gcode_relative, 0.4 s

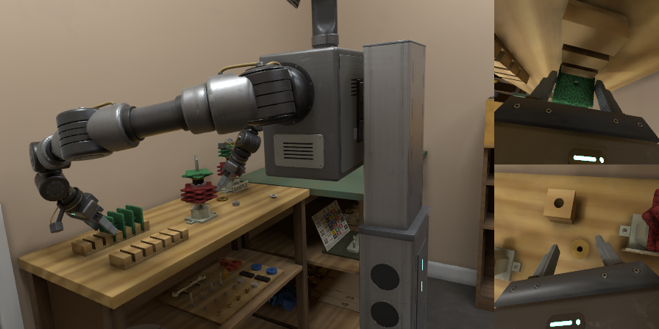R 587 -242 59, 54 19 -82, 33 -95 0, 68. L 640 259 49, -2 -62 -79, 100 -3 0, 71. Base. Camera -313 910 418, 55 -82 -19, -84 -55 -6

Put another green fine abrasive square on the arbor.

T2 G91 G1 X0.0 Y-0.4 Z29.6 A0.1 B-0.3 C-0.2 S70.7
